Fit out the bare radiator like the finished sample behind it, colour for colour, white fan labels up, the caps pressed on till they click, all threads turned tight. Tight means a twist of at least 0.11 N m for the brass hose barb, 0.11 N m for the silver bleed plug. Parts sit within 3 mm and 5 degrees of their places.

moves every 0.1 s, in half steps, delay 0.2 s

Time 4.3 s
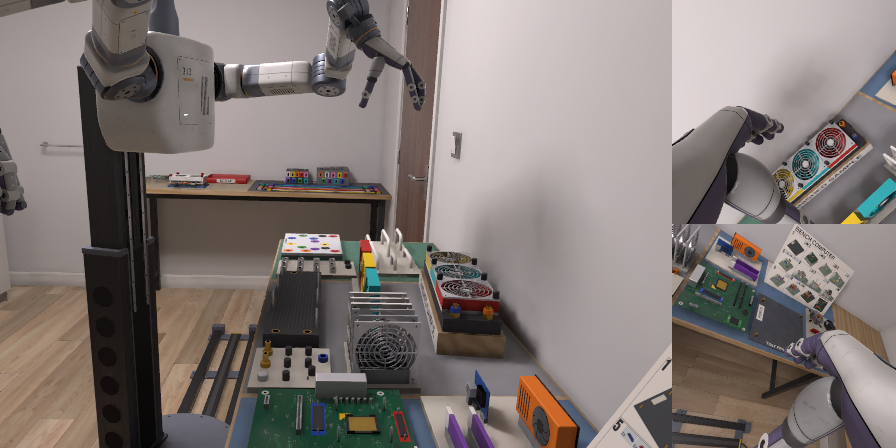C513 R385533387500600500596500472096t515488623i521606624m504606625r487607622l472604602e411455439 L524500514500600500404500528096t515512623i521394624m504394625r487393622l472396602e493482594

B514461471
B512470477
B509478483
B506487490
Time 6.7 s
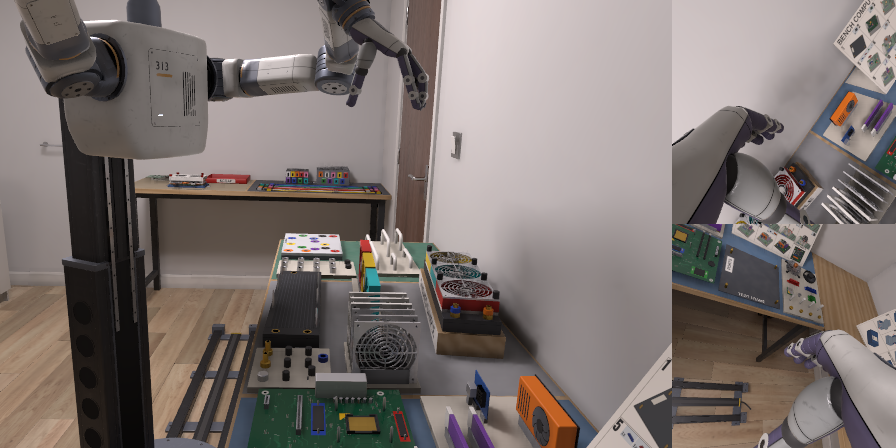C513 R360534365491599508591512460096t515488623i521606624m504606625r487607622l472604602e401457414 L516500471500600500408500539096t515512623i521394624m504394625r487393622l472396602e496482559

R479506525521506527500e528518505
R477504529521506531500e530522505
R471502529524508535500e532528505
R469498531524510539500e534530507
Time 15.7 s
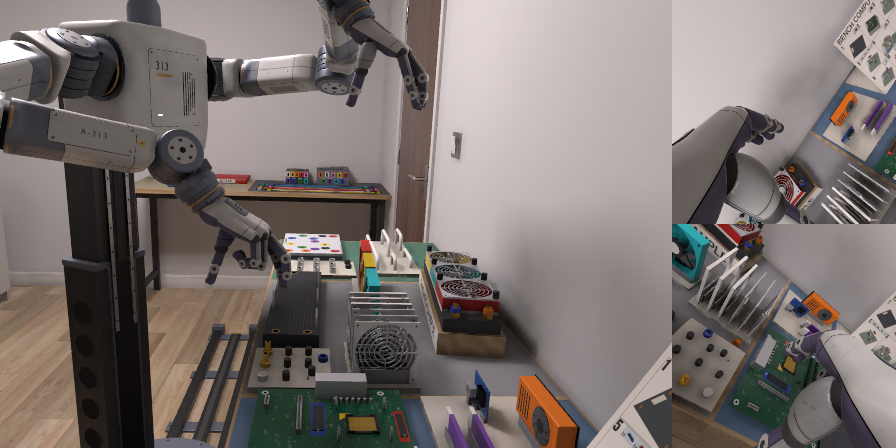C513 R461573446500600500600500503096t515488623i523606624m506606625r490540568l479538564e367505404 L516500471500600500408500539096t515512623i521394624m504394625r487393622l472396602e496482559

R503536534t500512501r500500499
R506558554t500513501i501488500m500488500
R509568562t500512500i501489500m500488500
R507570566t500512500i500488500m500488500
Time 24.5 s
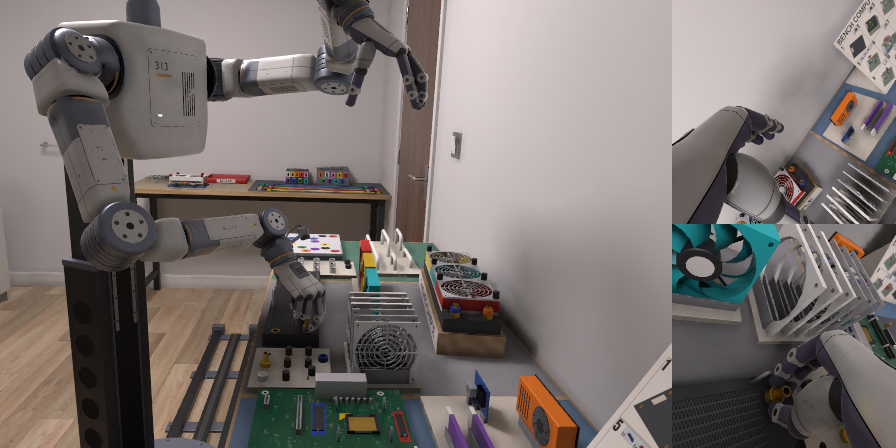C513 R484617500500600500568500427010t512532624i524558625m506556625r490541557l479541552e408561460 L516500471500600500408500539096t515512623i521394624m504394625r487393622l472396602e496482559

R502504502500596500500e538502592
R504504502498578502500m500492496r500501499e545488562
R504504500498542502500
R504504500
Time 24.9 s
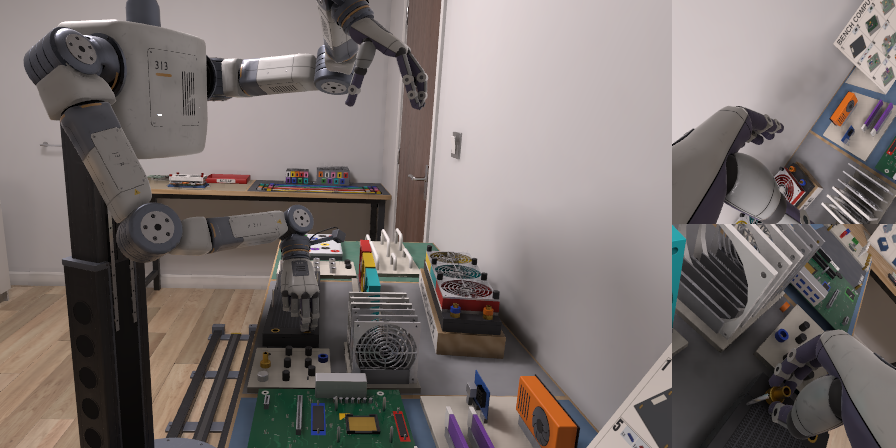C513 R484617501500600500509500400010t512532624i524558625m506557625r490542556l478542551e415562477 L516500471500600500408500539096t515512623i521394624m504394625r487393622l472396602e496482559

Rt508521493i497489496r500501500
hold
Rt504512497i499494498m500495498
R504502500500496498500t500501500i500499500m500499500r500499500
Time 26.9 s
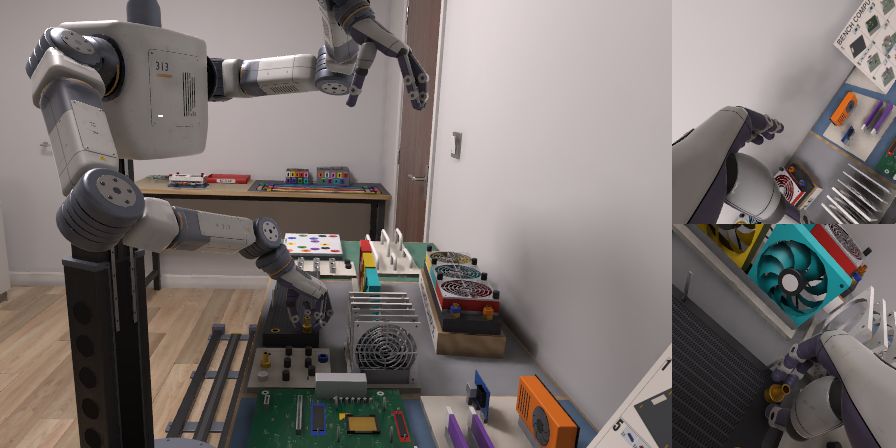C513 R484617500500600500599500517023t515528624i524566626m506566625r490540566l478539559e410544434 L516500471500600500408500539096t515512623i521394624m504394625r487393622l472396602e496482559

hold
Rt500505500i499493499m500495500
Rt501500500i499493500m500495500
Ri500498499m500495500
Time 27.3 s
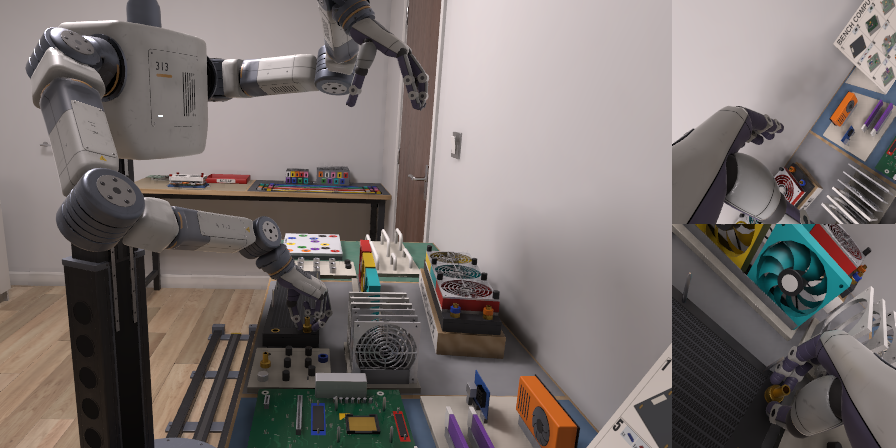C513 R484617500500600500599500517015t515531625i524561626m506561625r490540566l479539560e410544434 L516500471500600500408500539096t515512623i521394624m504394625r487393622l472396602e496482559

Rm500495500
Rt500506498i499494498m500499499
Rt501514496i498490498m500497497r500500498l500500498
Rt501518495i498489497m500494497r500500497l501500497
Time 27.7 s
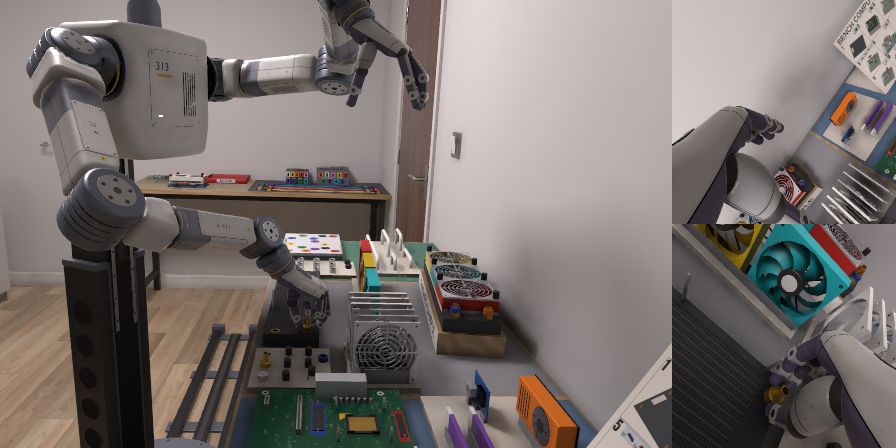C513 R484617500500600500599500517013t515530625i524560626m506557626r490540566l479539560e410544434 L516500471500600500408500539096t515512623i521394624m504394625r487393622l472396602e496482559

hold
R500500500500516500500t502516495i498489496r500500497l501501497
R500502500500552500500m499494497r500500497e491534534
R500502500500580500500t503517495m499493497r500500497l500500498
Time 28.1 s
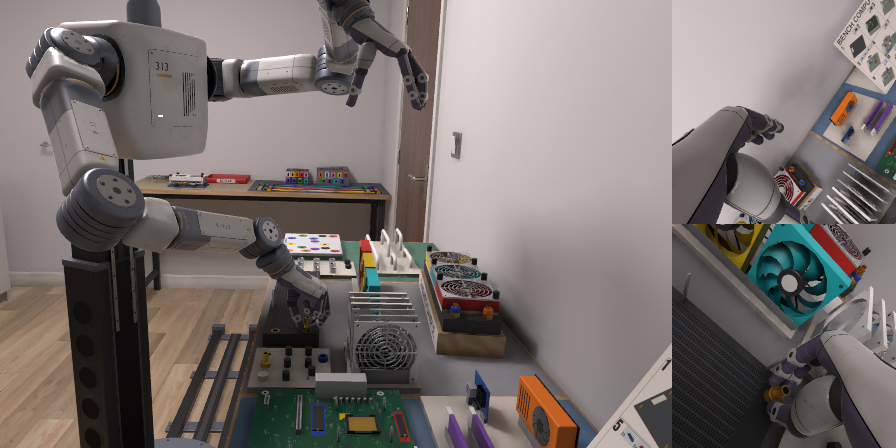C513 R484617500500600500599500512011t514532624i525559626m507557625r490540562l479539556e409545435 L516500471500600500408500539096t515512623i521394624m504394625r487393622l472396602e496482559

R500500500500592500500t504519494i497488496m499492496r500500497l500500498
R500500500498594500500t505521493i497487496m499491496l500500498e507550582
R502502502498594500500t505522492r500501497l500501498
R502502502498594500500i497487495l500501498
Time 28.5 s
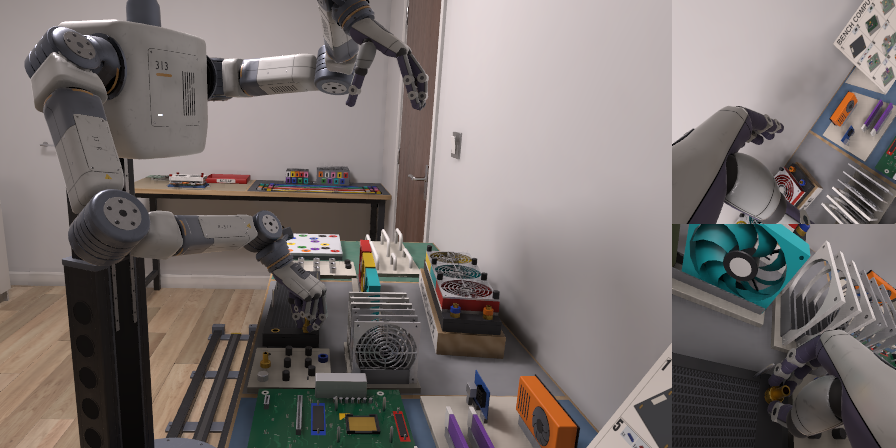C513 R484617500500600501588501452010t513532624i525558626m506557625r490540559l479540553e408555449 L516500471500600500408500539096t515512623i521394624m504394625r487393622l472396602e496482559

R502502500500594500500t506522492e524526595
R504502500500594500500t507522492r499501499l500501499
R504502500498594500500
R504502502498576500500e533496569
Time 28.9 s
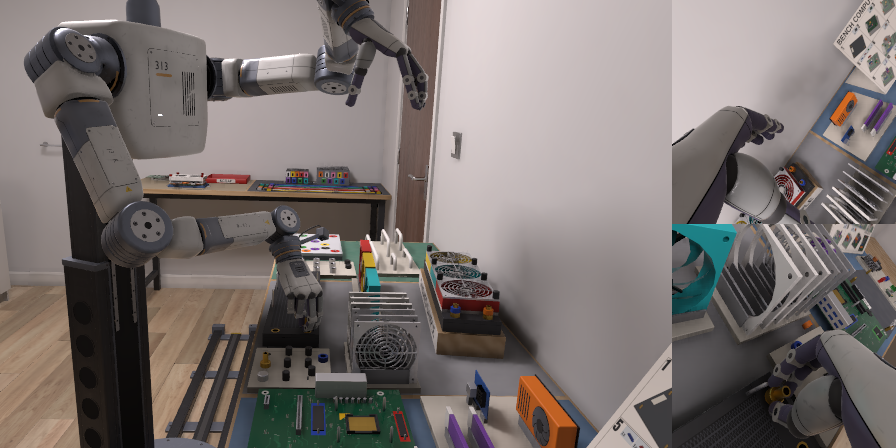C513 R484617500500600501538501407009t512532624i525557626m505556625r490541557l478541551e412561468 L516500471500600500408500539096t515512623i521394624m504394625r487393622l472396602e496482559

R504500500500538500500t509522492r500502499
R504500500500512500500
hold
hold
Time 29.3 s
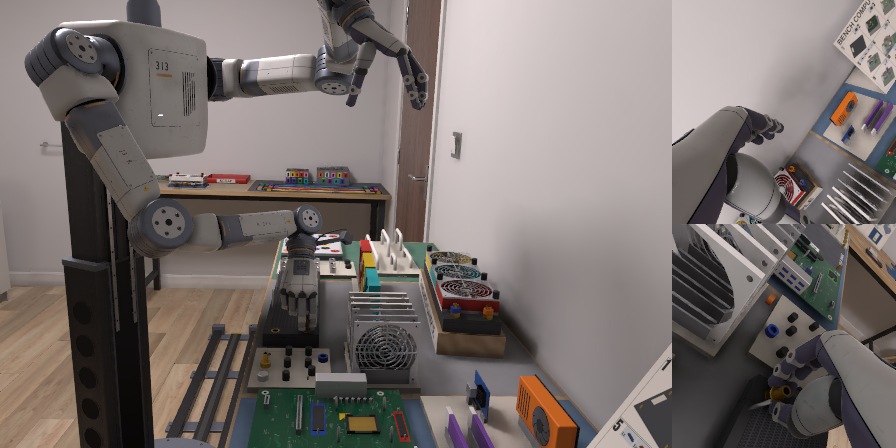C513 R484617501500600500504500400009t513532624i525558626m505556625r490543556l478542551e416561477 L516500471500600500408500539096t515512623i521394624m504394625r487393622l472396602e496482559

R506502498500496500500t505512497i497493498m500496498
R506502498500486500500t500501500i500499500m500499500
R506500498500456500500t500498500i500502500m500502500
R504500498500426500500t500497500i501504500m500504500e481496427
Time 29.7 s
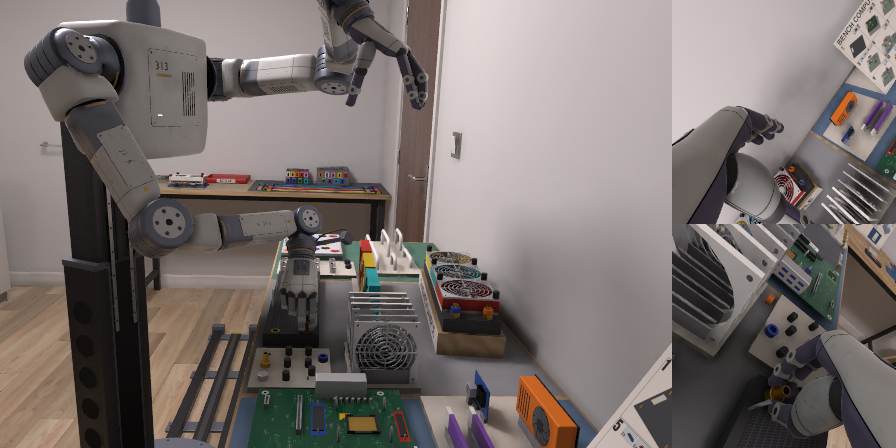C513 R484617501500600500507500400011t513531624i525559626m505556625r490543556l478542551e416561476 L516500471500600500408500539096t515512623i521394624m504394625r487393622l472396602e496482559

R504500500502412498500t501495499i500509499m500508500r500499502l500499501
R502502500502410500500t502495499i499507499m501509500r500498504l500499504
R500500500500410500500t502497500i499503499m501505500r500496505l500499503e482470409
R500498500500410500500t501501500i499500500r500499506l501499505
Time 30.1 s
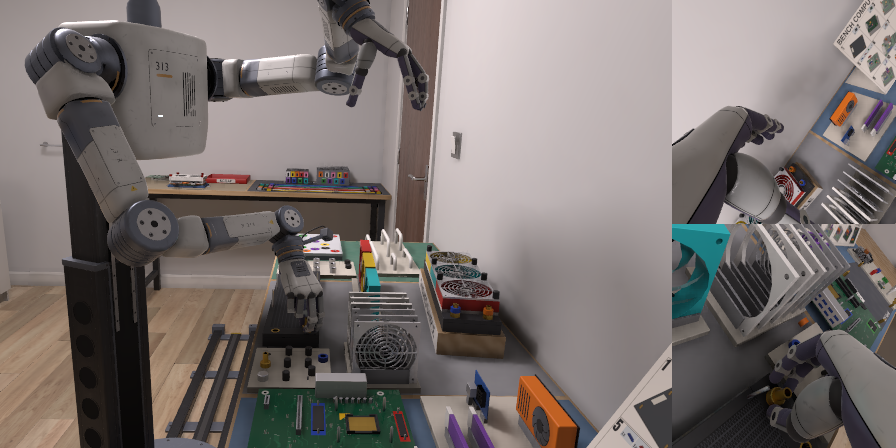C513 R484617500500600500561500421024t513526624i525566625m505564625r490542558l478541553e412559460 L516500471500600500408500539096t515512623i521394624m504394625r487393622l472396602e496482559

R500500498500408500500r500500504l500500503
R500500500502408500500t500503500r500501503l500500503e490450416
R500500500502410500500r500500502
R500498498502416500500r500500502
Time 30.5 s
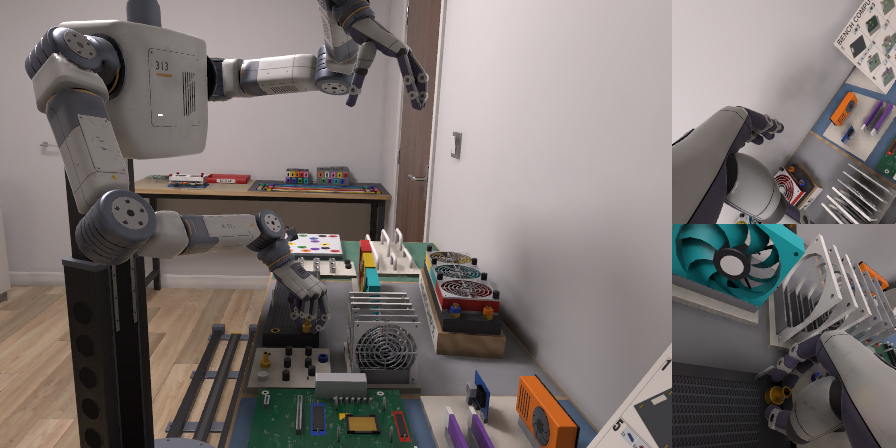C513 R484617500500600500597500476024t515527624i524566625m506566625r490541564l478540557e409551442 L516500471500600500408500539096t515512623i521394624m504394625r487393622l472396602e496482559

R500498498502446500500l501500501
hold
hold
Rl500499501
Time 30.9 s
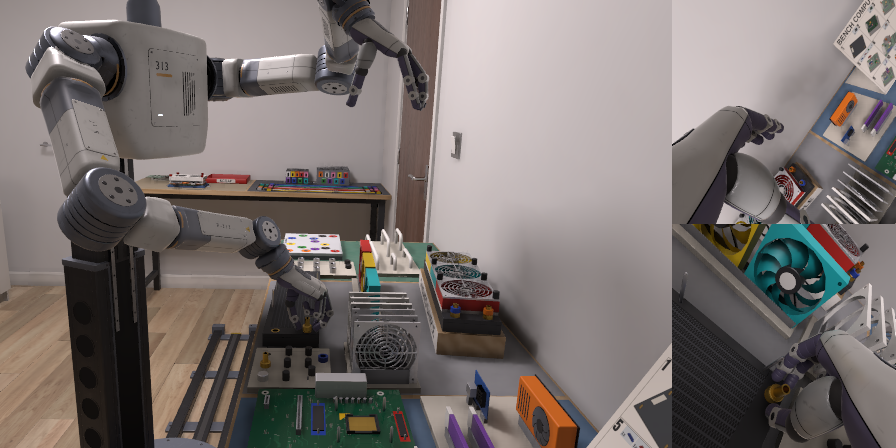C513 R484617500500600500599500516023t515528624i524566625m506566625r490541565l479540559e410543434 L516500471500600500408500539096t515512623i521394624m504394625r487393622l472396602e496482559

Rt500504500i499495500m500496500
hold
Ri500495500m500496500
Rt500498500i500495500m500496500
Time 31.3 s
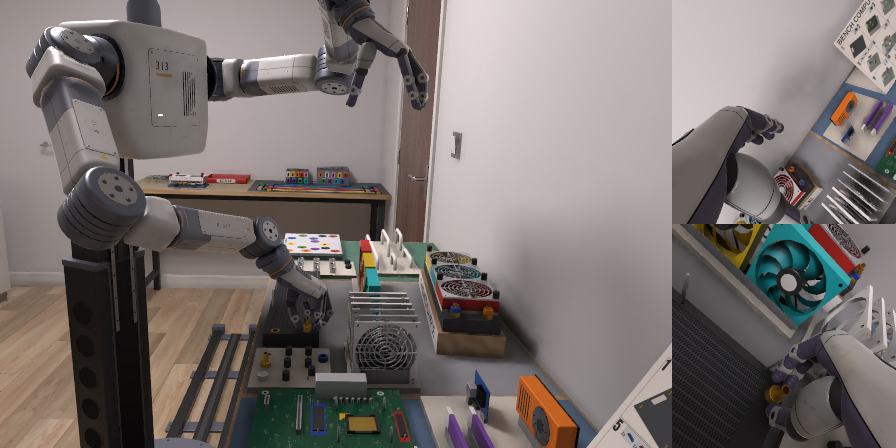C513 R484617500500600500599500515017t515530624i523563625m506563625r490541566l478539559e410543434 L516500471500600500408500539096t515512623i521394624m504394625r487393622l472396602e496482559

Ri500500499m500496500
Ri500500499m500496500
Rm500496500
Rt501500500m500501500
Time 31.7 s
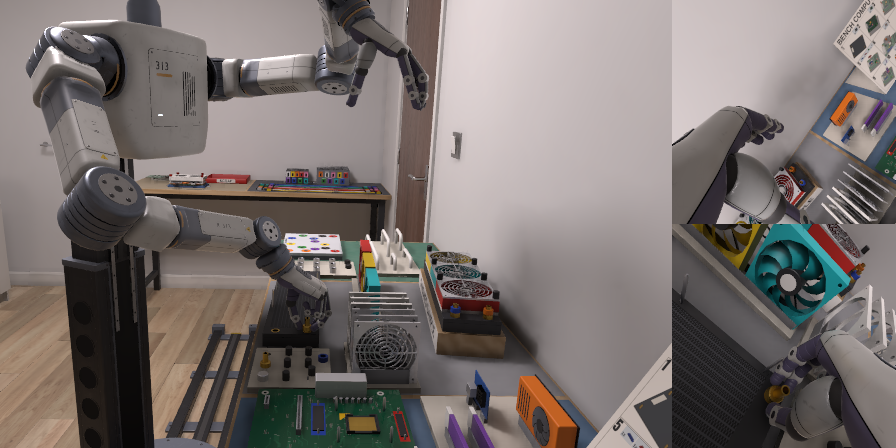C513 R484617500500600500599500515016t515529624i524562625m506559625r490541566l478539559e410543434 L516500471500600500408500539096t515512623i521394624m504394625r487393622l472396602e496482559

Rt501508498i499497499m500497498r500500499l500500499
Rt502516496i498493498m500493497r500500497l501500497
Rt501517495i498492498m500492497
Rt501512496i499493498m499494497r500500497l501501497
R500500500500506500500r500500497e504500502
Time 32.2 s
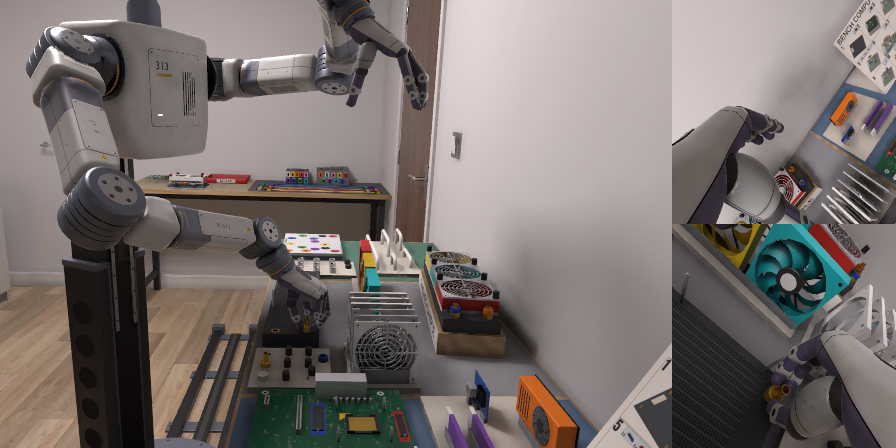C513 R484617500500600500599500515012t515532623i523561625m507557625r490541563l479539557e410543434 L516500471500600500408500539096t515512623i521394624m504394625r487393622l472396602e496482559

R500500502500536500500t501512497i499492498l500500498e497524522
R502500502500570500500t502513497r500500497l500500498
R500500502500588500500t502515495i499492497m500495498l500500498e495558568
R500500502498594500500t504518494i499492497m500494498r500501497l500501498
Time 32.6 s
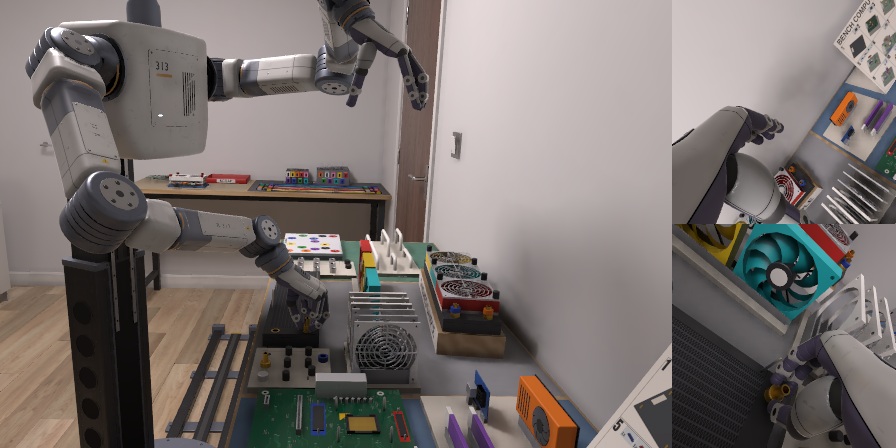C513 R484617500500600501599501490011t514532624i524560625m505556624r490541560l479540554e409548438 L516500471500600500408500539096t515512623i521394624m504394625r487393622l472396602e496482559

R502502502498592500500t504519493i498491496m500493497l500501498
R504502502500592500500e518536589
R504500502500594500500i498491497r499501499l500501499
R504500502498594500500l500501499
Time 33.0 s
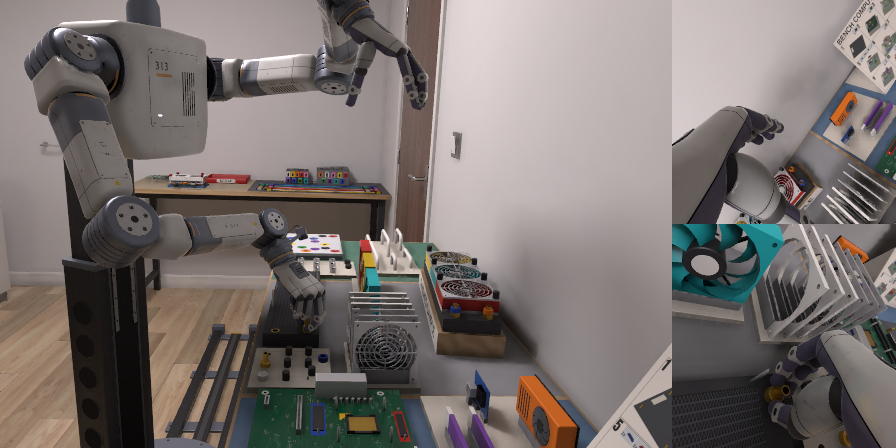C513 R484617500499600501571501430010t513533623i523560625m505556624r490541557l478541552e411558456 L516500471500600500408500539096t515512623i521394624m504394625r487393622l472396602e496482559

R504502500498592500500e528512593
R504502500498586500500t505518494r500501499e535498577
R504502500500554500500
hold
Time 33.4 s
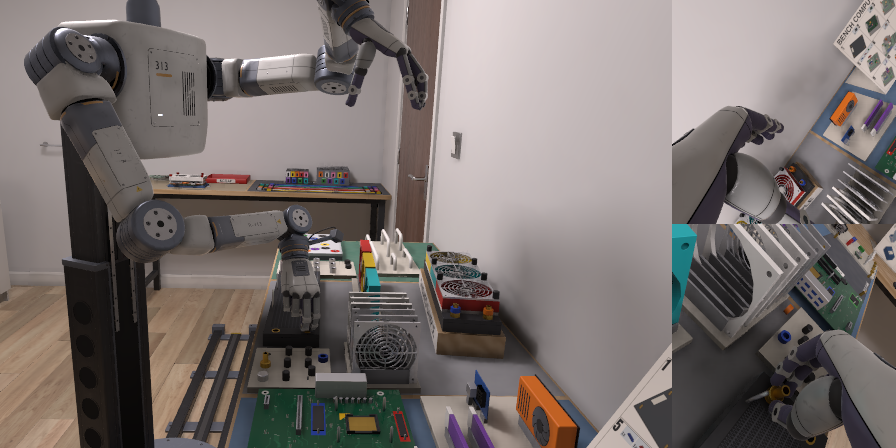C513 R484617501500600500513500401010t513533623i524560625m505556624r490542556l478542551e416561474 L516500471500600500408500539096t515512623i521394624m504394625r487393622l472396602e496482559

R504502498500504498500
hold
hold
R504502498500496500500t505514496i499493498m500495498
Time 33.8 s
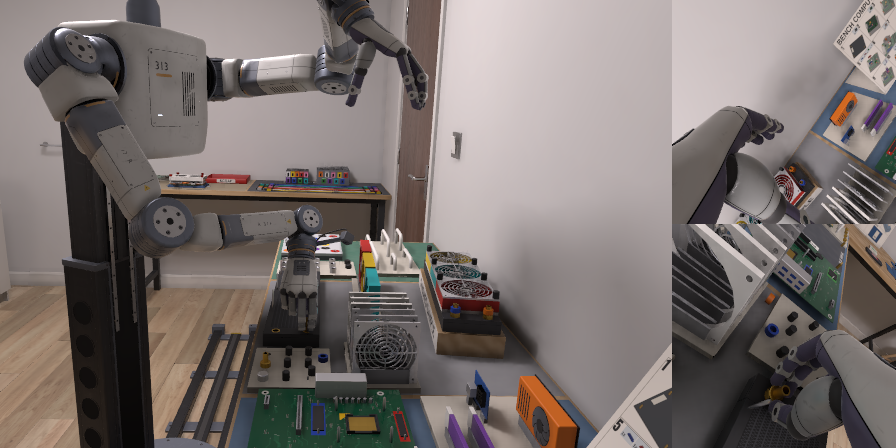C513 R484617501500600500504500400010t513533623i524560625m505556624r490543556l478542551e417561477 L516500471500600500408500539096t515512623i521394624m504394625r487393622l472396602e496482559

R504500498500486500500t502505499i500497499m500498499
R506500498500458500500t500499500i500501500m500501500
R506502498500428500500t499497500i500503500m500503500e483492429
R504500498500412498500t500497500i500504500m500504500
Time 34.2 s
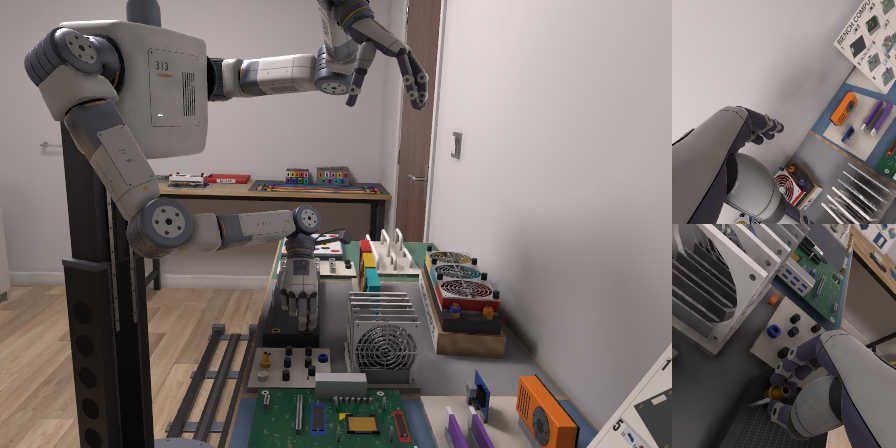C513 R484617501500600500517500402012t513531624i524561625m505556624r490543556l478542551e416561473 L516500471500600500408500539096t515512623i521394624m504394625r487393622l472396602e496482559

R502500500500408498500
R500500500500406500500i500501500m500502500e482470407
R498500500500408500500
R498500498500408500500m500504501r500500503l500499503
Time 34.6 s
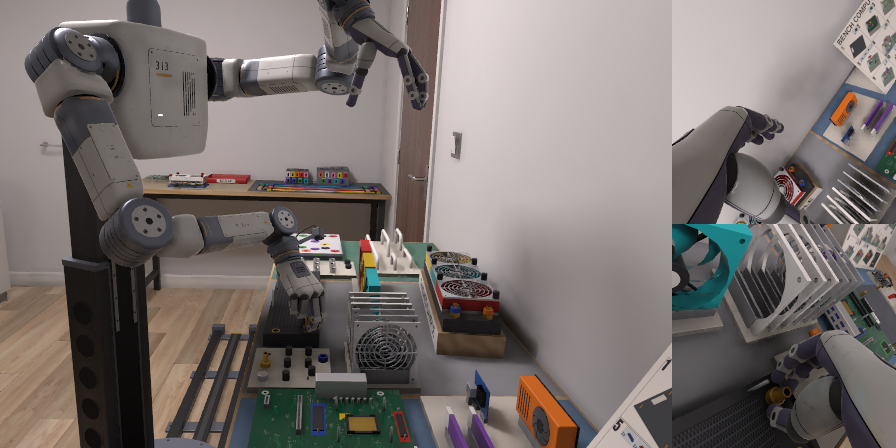C513 R485617501500600500574500433019t513528624i524564625m505560624r490543556l478542551e412557454 L516500471500600500408500539096t515512623i521394624m504394625r487393622l472396602e496482559

R500500498500408500500t501500500i500501500m500504501l500498504e495448418
R500500498500408500500r500499503l500499502
R500500498502416500500m501502500r500497504l501498503
R500498498502448500500r500498504l501499503
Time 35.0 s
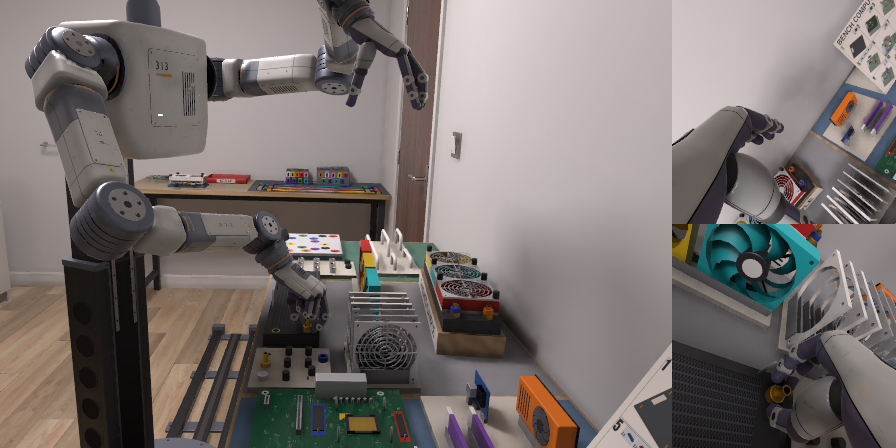C513 R484617500500600499600500494021t514528624i524565625m505564625r490542559l478540554e411546438 L516500471500600500408500539096t515512623i521394624m504394625r487393622l472396602e496482559

R502498498502480500500m501501500r500498504l501499503
Rr500500502
R500500500r500500502l500500502
R500500500500500500500t501503500i500496500m500496500r500501502l500500502
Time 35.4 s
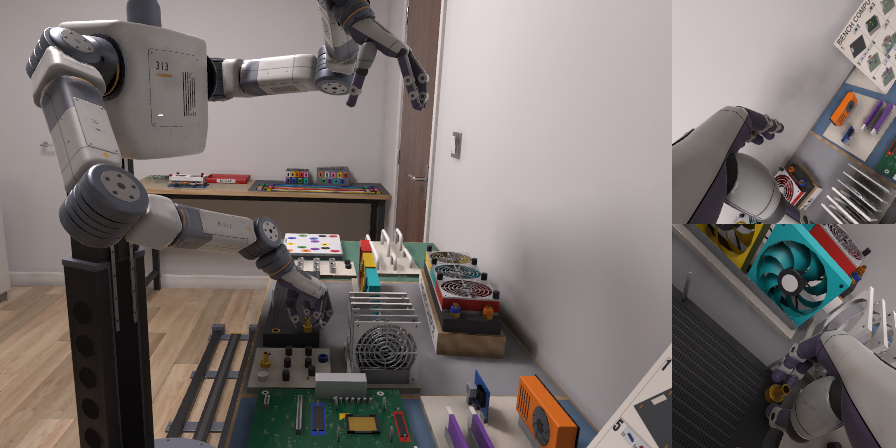C513 R484617500500600500599500517022t514528624i524565625m506565625r490540564l479539557e411542433 L516500471500600500408500539096t515512623i521394624m504394625r487393622l472396602e496482559

hold
Rt501503500i500496500m500495500
Rt500503501i500496500m500495500
Rt500498500i500501500m500495500
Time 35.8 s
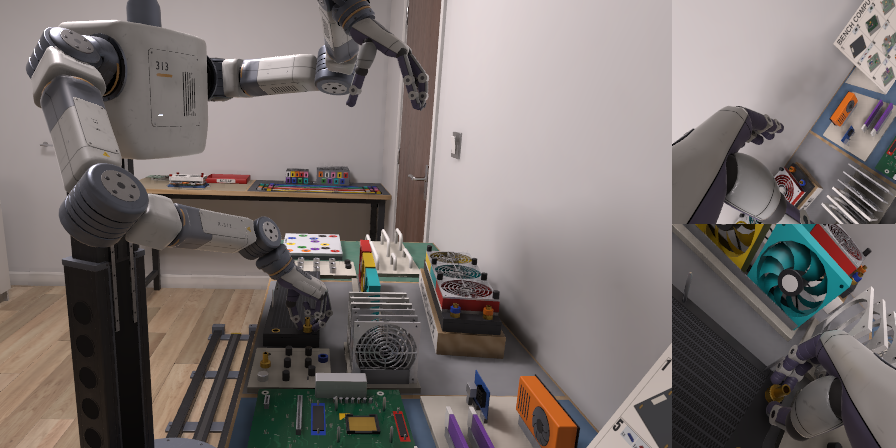C513 R484617500500600500599500517016t515531624i524562625m506561625r490540566l478539559e411542433 L516500471500600500408500539096t515512623i521394624m504394625r487393622l472396602e496482559

Rt500498500m500498500
Rt501508498i499495499m500497499
Rt501515496i498491498m499494497r500500497l501500497
Rt501513497i499493498
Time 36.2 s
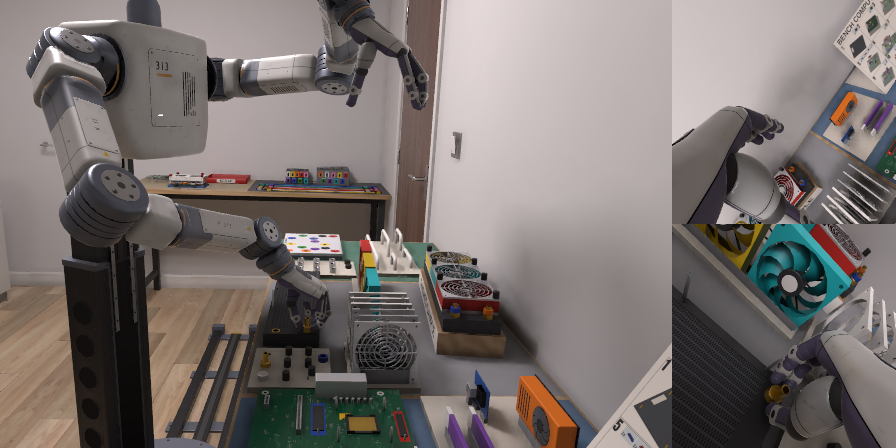C513 R484617500500600500599500517014t515531624i524562625m507559626r490540566l478539559e411542433 L516500471500600500408500539096t515512623i521394624m504394625r487393622l472396602e496482559

Rt501514496i499492498m499494497r500500497
R500500500500506500500i499492497m500494497r500500497l501501497
R500500500500538500500i498491497e495524522
R500500502500572500500t502514496r500500497l500501498
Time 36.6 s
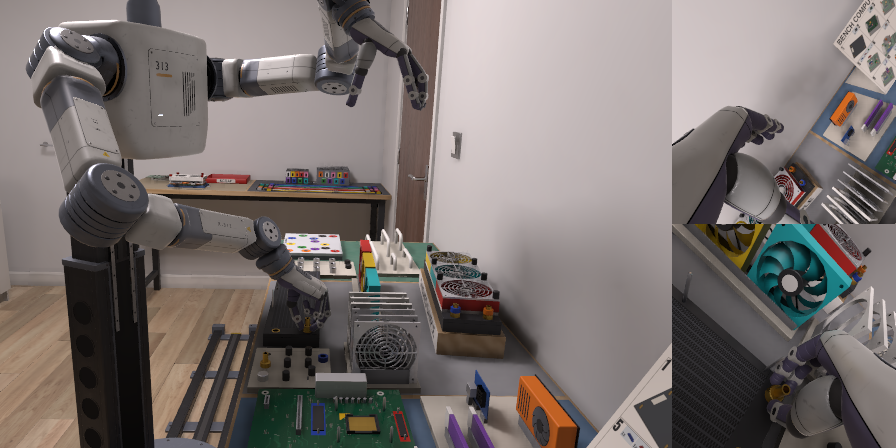C513 R484617500500600500599500515011t515533624i524561626m506557625r490540562l479539556e411542433 L516500471500600500408500539096t515512623i521394624m504394625r487393622l472396602e496482559

R500500502500588500500t502515495m500494497r500501497l500500498e497558566
R500500500500592500500t503517494i498490497m500493497l500500498
R502500500498592500500t504519493i498489496m500492496r500501498l500501498e512546584
R502502502498594500500t504520493m499491496r500501498
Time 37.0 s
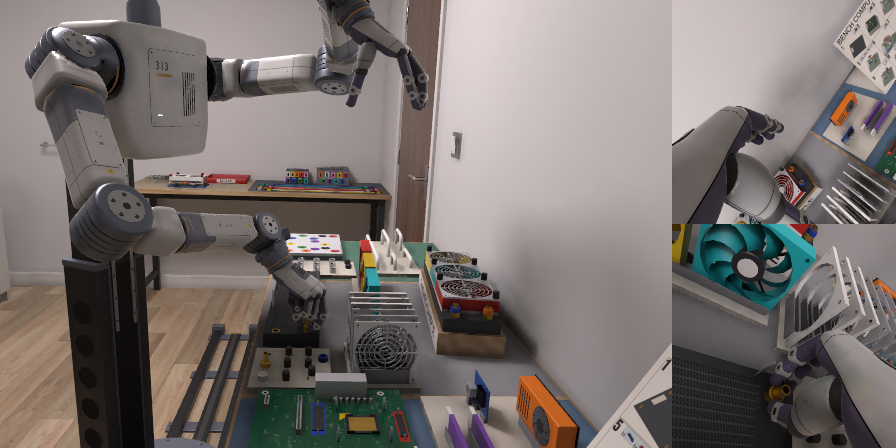C513 R484617500500600501591500458011t514533624i524560625m506557625r490541558l479540553e410553446 L516500471500600500408500539096t515512623i521394624m504394625r487393622l472396602e496482559

R502502502500594500500e522532595
R502500500500594500500r499501499l500501499
R504500500498594500500
R502502500498586500500e533500581
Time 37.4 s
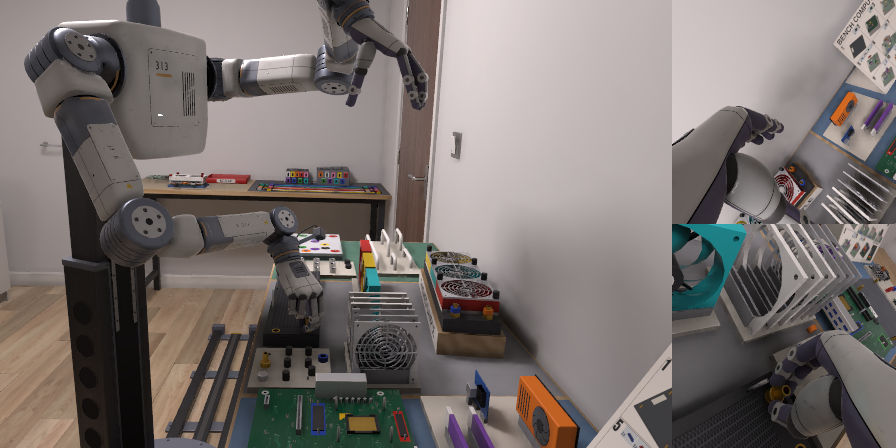C513 R484617501500600501544501410010t513532624i524559625m506557625r490542557l478541551e414560465 L516500471500600500408500539096t515512623i521394624m504394625r487393622l472396602e496482559

R502502500500554500500
hold
R502500498500504500500
Rt506521493r500501499
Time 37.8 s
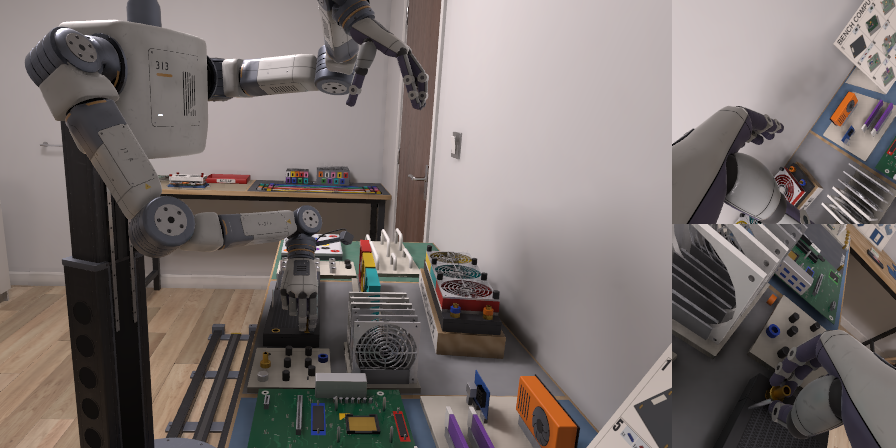C513 R484617501500600500503500400010t513533624i524559625m505557625r490542556l478542551e418560476 L516500471500600500408500539096t515512623i521394624m504394625r487393622l472396602e496482559

hold
Rt505516495i498492498m500494498
R504502498500496500500t501505498i499497499m500498499r500499500
R504502498500486500500t500499500i500501500m500501500
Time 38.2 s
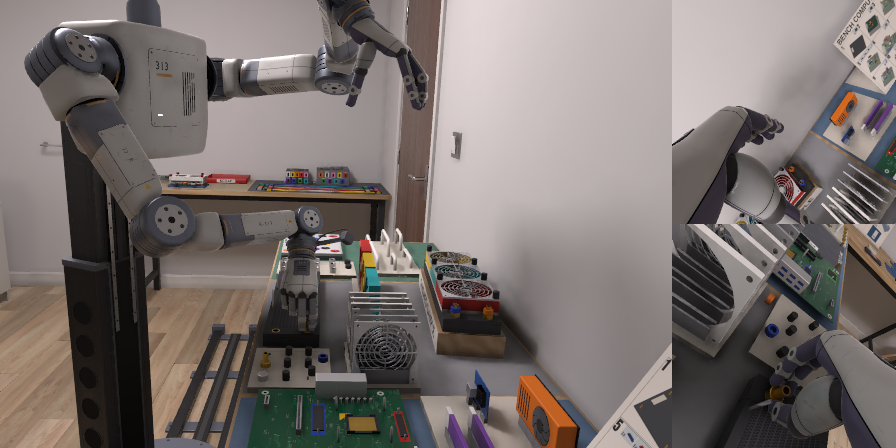C513 R484617501500600500503500400010t513533624i524559625m505557625r490543556l478542551e418560476 L516500471500600500408500539096t515512623i521394624m504394625r487393622l472396602e496482559

R504500498500456500500t500497500i500503500m500503500
R502500498500424500500t500496500i500505500m500505500e483492425
R500500498500410500500
R498500500500408500500
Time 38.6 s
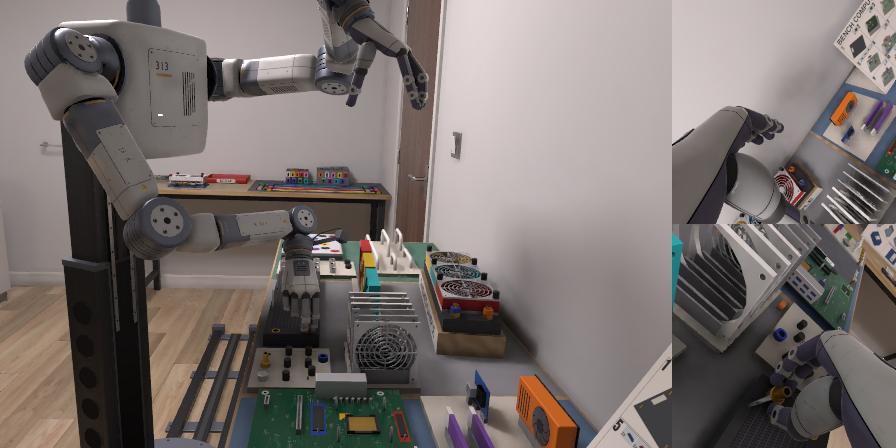C513 R485617501500600500534500406018t513528624i524563625m505560625r490542556l478542551e416559468 L516500471500600500408500539096t515512623i521394624m504394625r487393622l472396602e496482559

R500500500500408500500t501500500m500503500r500500503l500499501e482470409
R500500500500408500500m501503500r500499503l501498505
R500500500502408500500t502501500i500501500r500498507l500499504e488452412
R500500500502408500500r500499505l501498504
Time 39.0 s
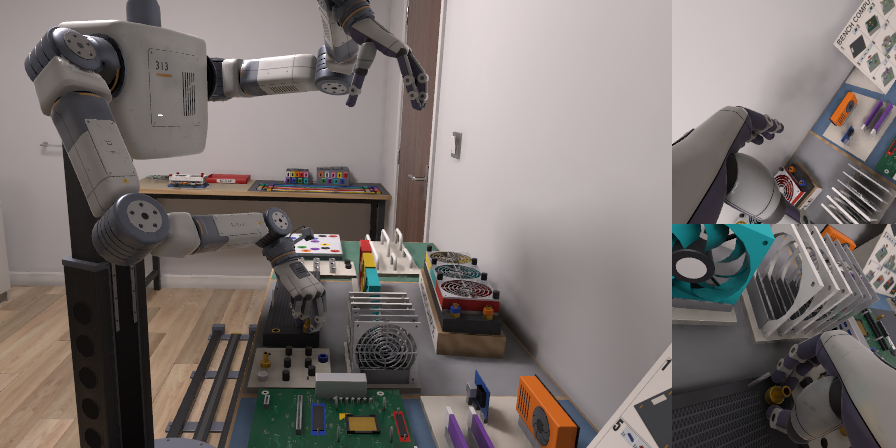C513 R484617500500600499586500448022t513527624i524565625m506564625r490542558l478540553e412554449 L516500471500600500408500539096t515512623i521394624m504394625r487393622l472396602e496482559

R500500498502408500500m500501500r500500504l501499504e503440428
R500498498502414500500r500500502l501499504
R502498498502446500500r500500502l500500502
Rr500500502l500500501
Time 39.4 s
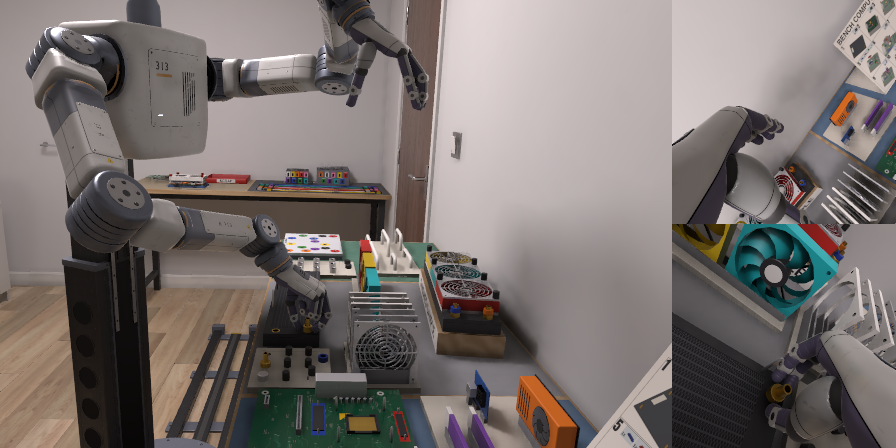C513 R484617500500600500599500512022t515528624i524566625m506566625r490540564l479539558e412542434 L516500471500600500408500539096t515512623i521394624m504394625r487393622l472396602e496482559

hold
R502500500500500500500
hold
hold
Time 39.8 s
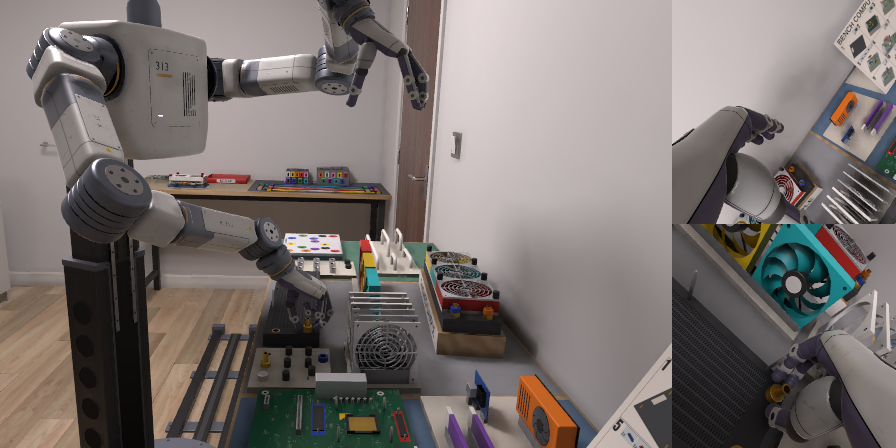C513 R484617500500600500598500521022t515528624i524566625m506566625r490540566l479539559e413540432 L516500471500600500408500539096t515512623i521394624m504394625r487393622l472396602e496482559

Rt500503500i500495500m500496500
hold
Rt500503500i500495500m500496500
Rt500503501i500499500m500496501
Rt500498501m500496501
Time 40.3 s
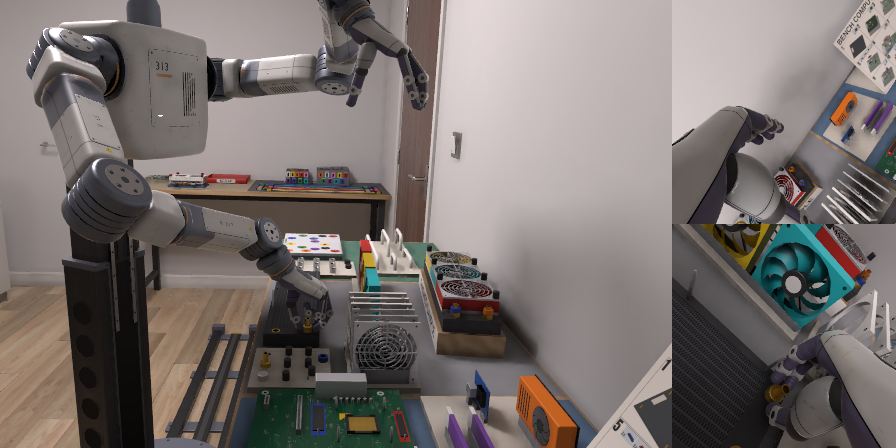C513 R484617500500600500598500521017t515530624i524562626m506562625r490540566l479539559e413540432 L516500471500600500408500539096t515512623i521394624m504394625r487393622l472396602e496482559

Rt500498500m500495500
Rm500494500
Rt501510498i499495499m500496498r500500499
R498500500t502518495i498491497m500493496r500500497l501501498
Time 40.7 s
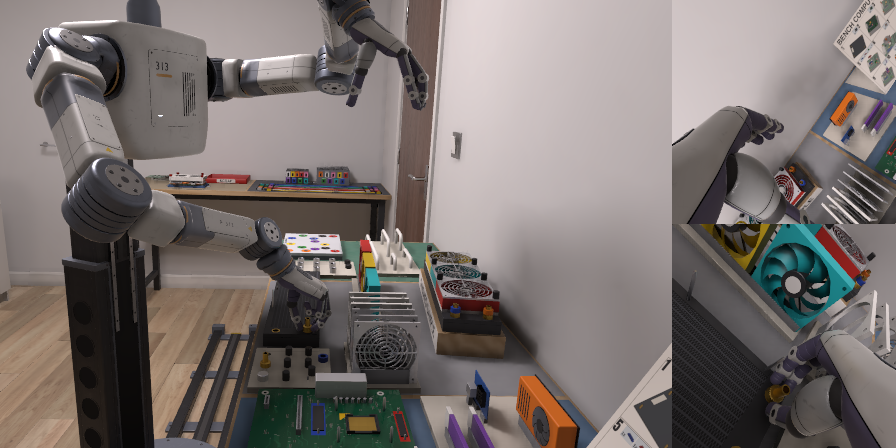C513 R484617500500600500598500521016t515529624i524562626m506558626r490540566l479539559e413540432 L516500471500600500408500539096t515512623i521394624m504394625r487393622l472396602e496482559

Rt502524492i498489496m499491494
R498500500500506500500t502515495i499492497m499493496r500500497l501500497
R500500502500538500500t502514496r500500497l500500498
R500500502500574500500r500500497l500500498e488552547
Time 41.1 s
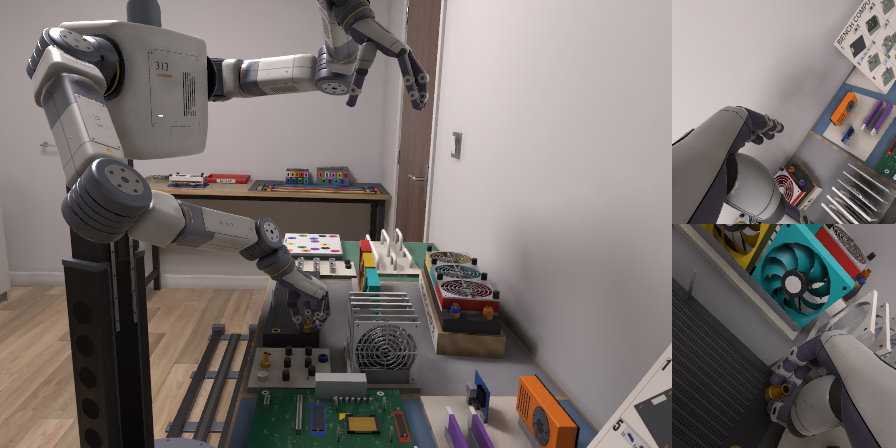C513 R484617500500600500598500519010t514533624i524561625m506557625r490540563l479539557e413540432 L516500471500600500408500539096t515512623i521394624m504394625r487393622l472396602e496482559

R500500502500592500500t503515495i498491497r500500497l500500498
R500500502500594500500t503517494i498490497m500493497l500501498
R502500502500596500500t504520493i498489496r500501497l500501498e512548584
R502500502498594500500t504521493m500492496l500501498
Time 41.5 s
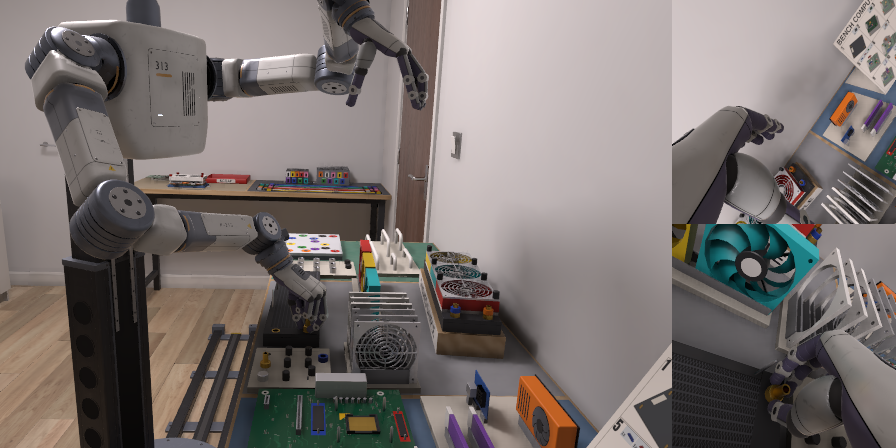C513 R484617500500600501592501460010t514533624i524560625m506556625r490540559l479540554e411552445 L516500471500600500408500539096t515512623i521394624m504394625r487393622l472396602e496482559

R504500502498594500500r500501498l500501498
R504500502500596500500e524526597
R504500502500598500500
R504500500498588500500r499501499l500501499
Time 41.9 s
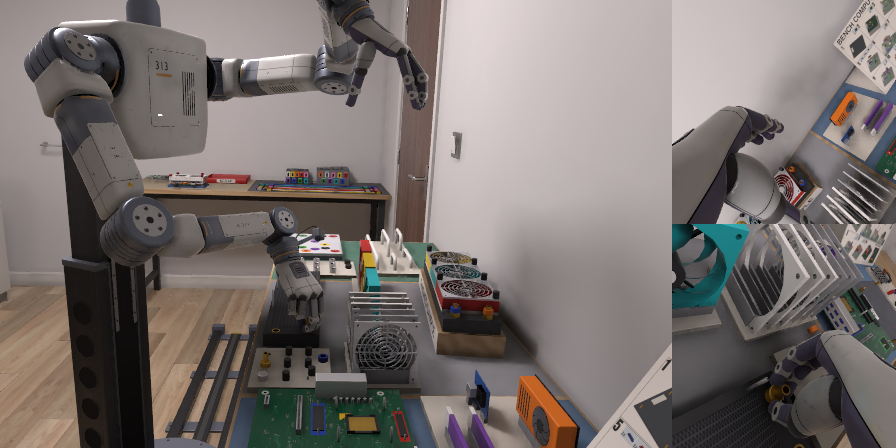C513 R484617500500600501545501410010t513533624i524560625m506556625r490541557l478541552e414559464 L516500471500600500408500539096t515512623i521394624m504394625r487393622l472396602e496482559

R504500500498556500500
hold
Rt506521492r500501500
hold
